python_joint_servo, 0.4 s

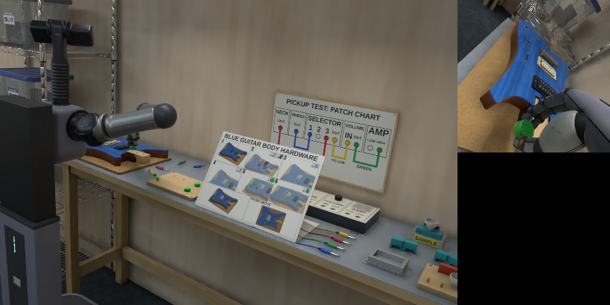R joints 133 65 52 135 -72 -44 -8, 361 -66 109, 0 -1 -100, 36 93 -1, 17, tips 12 23 104, 20 52 105, 5 53 105, -8 35 47. Torso joints 775. Base. Camera -936 -1417 655, 80 52 -28, 56 -82 8
arm.servo_j([2.328, 1.133, 0.912, 2.361, -1.249, -0.769, -0.132])
arm.gripper.move(0.017)
arm.move_thumb(0.012, 0.023, 0.104)
arm.move_index(0.020, 0.052, 0.105)
arm.move_middle(0.005, 0.053, 0.105)
arm.move_ring(-0.008, 0.035, 0.047)
torso.move(0.775)
base.move(0.000, 0.000, 0.000)

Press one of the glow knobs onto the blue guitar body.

arm.servo_j([2.328, 0.627, 0.989, 2.344, -1.460, -0.511, 0.449])
arm.gripper.move(0.002)
arm.move_thumb(0.014, 0.041, 0.098)
arm.move_index(0.019, 0.044, 0.103)
arm.move_middle(0.005, 0.044, 0.101)
arm.move_ring(-0.008, 0.036, 0.047)
